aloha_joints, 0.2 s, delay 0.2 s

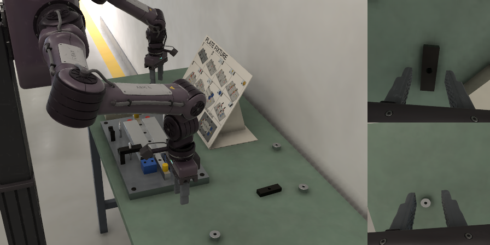R joints 98 97 -120 121 -71 -12 -69, 299 -410 167, 0 0 -100, 0 100 0, 36. L joints 74 46 -123 42 -49 23 -133, 510 521 40, 0 0 -100, -77 -64 0, 46. Torso joints 916. Base. Camera -27 -1352 963, 29 81 -50, 94 -33 0
[1.287, 0.808, -2.146, 0.727, -0.850, 0.402, -2.318, 0.42, 1.706, 1.699, -2.092, 2.110, -1.240, -0.211, -1.196, 0.33, 0.916, 0.000, 0.000, 0.000]

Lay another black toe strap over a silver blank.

[1.206, 0.742, -2.151, 0.618, -0.796, 0.445, -2.306, 0.42, 1.706, 1.701, -2.091, 2.111, -1.240, -0.212, -1.196, 0.33, 0.916, 0.000, 0.000, 0.000]
